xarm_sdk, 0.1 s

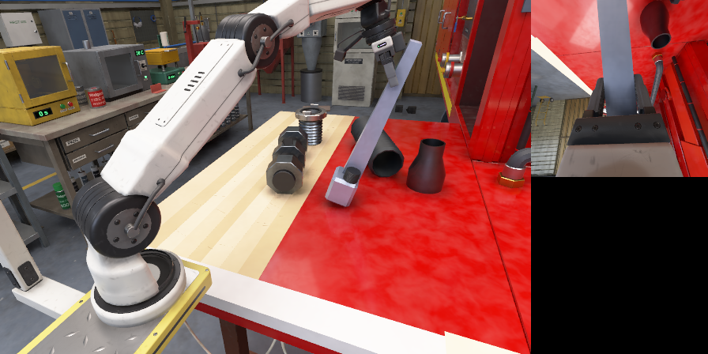R 663 -300 340, 4 -38 -92, 100 5 2, 40. Camera -117 -335 490, 80 38 -47, 41 -91 -6
arm.set_servo_cartesian([663.4, -300.1, 340.2, 178.8, 22.5, 92.4])
arm.set_gripper_position(498)

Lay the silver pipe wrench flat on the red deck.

arm.set_servo_cartesian([645.9, -326.0, 309.8, 179.9, 14.3, 85.2])
arm.set_gripper_position(0)
